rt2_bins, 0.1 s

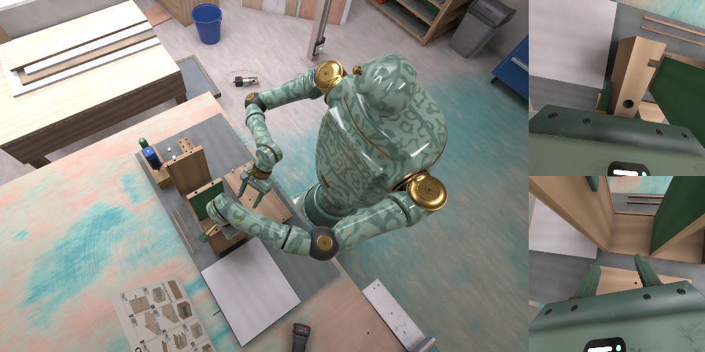R 457 -54 180, 51 27 -82, 47 -88 0, 60. L 572 31 204, 2 1 -100, 14 -99 0, 16. Base. Camera 609 320 1183, -22 -39 -89, -90 43 4

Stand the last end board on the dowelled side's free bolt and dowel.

0 128 128 128 128 128 128 116 128 128 128 128 128 128 253 128 128 128
